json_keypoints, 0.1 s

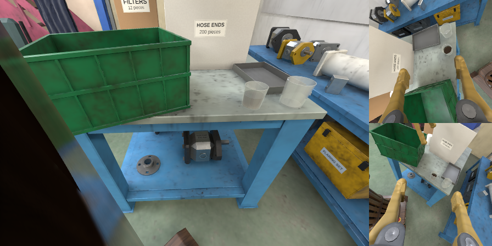R 398 -45 315, 22 81 -54, 97 -25 2, 100. L 425 268 295, 66 -2 -75, -40 -86 -33, 100. Camera 141 65 233, 51 59 -63, 75 -66 -1
{"right": {"points": [372.1, -142.0, 379.9, 340.0, -30.0, 313.2, 456.3, -59.4, 315.8]}, "left": {"points": [346.1, 270.7, 384.9, 401.2, 216.8, 275.1, 449.2, 319.5, 314.4]}}

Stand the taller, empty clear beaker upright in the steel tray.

{"right": {"points": [372.1, -141.9, 379.7, 340.0, -30.0, 313.1, 456.3, -59.4, 315.8]}, "left": {"points": [380.9, 239.0, 352.0, 449.6, 190.0, 247.8, 475.7, 302.3, 281.3]}}
